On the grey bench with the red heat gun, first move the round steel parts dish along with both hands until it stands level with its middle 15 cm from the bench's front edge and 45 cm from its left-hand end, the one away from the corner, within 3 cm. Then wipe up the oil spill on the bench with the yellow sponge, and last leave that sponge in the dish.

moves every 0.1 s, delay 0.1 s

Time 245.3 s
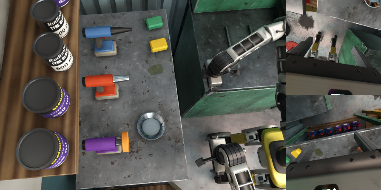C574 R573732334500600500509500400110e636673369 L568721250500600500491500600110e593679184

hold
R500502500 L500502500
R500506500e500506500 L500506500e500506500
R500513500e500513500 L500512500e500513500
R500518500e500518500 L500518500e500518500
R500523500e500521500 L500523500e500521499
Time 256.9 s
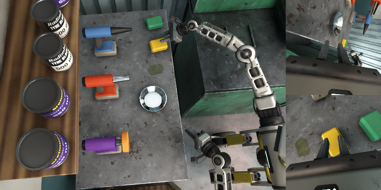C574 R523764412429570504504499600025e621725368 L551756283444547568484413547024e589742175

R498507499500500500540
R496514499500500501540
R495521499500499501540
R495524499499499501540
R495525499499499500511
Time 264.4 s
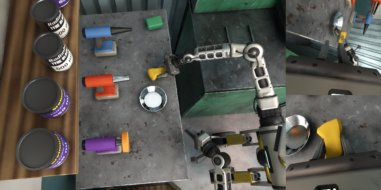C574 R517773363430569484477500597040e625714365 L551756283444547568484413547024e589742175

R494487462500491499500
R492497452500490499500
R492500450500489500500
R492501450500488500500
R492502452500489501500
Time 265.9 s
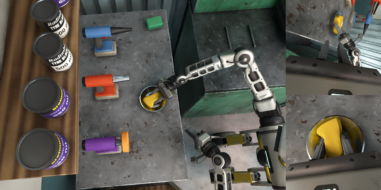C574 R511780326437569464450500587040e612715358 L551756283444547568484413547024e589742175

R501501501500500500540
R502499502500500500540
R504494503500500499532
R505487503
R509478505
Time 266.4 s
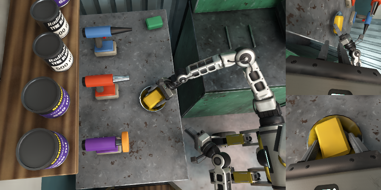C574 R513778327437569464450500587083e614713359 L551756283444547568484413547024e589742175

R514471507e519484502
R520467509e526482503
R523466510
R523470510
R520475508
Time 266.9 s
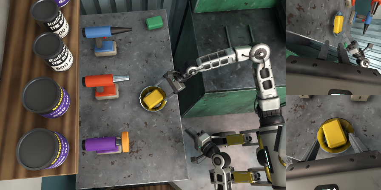C574 R524761332437569464450500587083e627706361 L551756283444547568484413547024e589742175

R514482506
R509490504
R504496502
hold
hold
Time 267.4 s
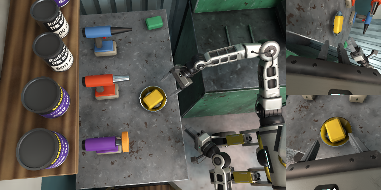C574 R528755334437569464450500587083e633704362 L551756283444547568484413547024e589742175

hold
hold
hold
hold
hold
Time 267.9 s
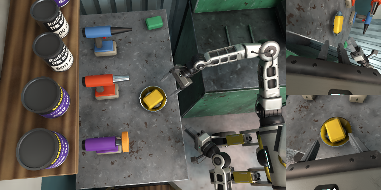C574 R528755333437569464450500587083e633704362 L551756283444547568484413547024e589742175

hold
hold
hold
hold
hold
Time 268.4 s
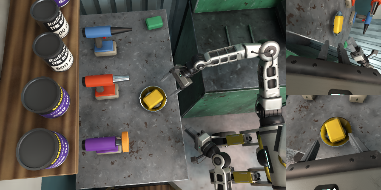C574 R528755333437569464450500587083e633704362 L551756283444547568484413547024e589742175

hold
hold
hold
hold
hold
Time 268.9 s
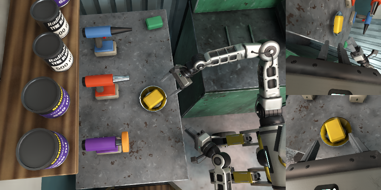C574 R528755333437569464450500587083e633704362 L551756283444547568484413547024e589742175

done
